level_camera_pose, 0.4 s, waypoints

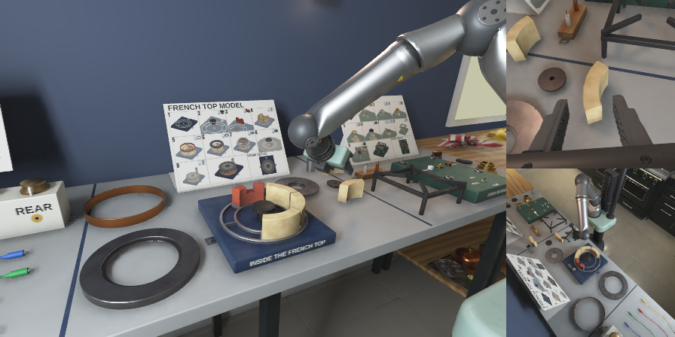R 250 260 722, 59 59 55, 68 -1 -73, 45. Base. Camera 1236, 0 34 94, 100 -1 0
R563565431559559555568499427045 B500500500

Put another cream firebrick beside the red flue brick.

R564566432561558555567500426048
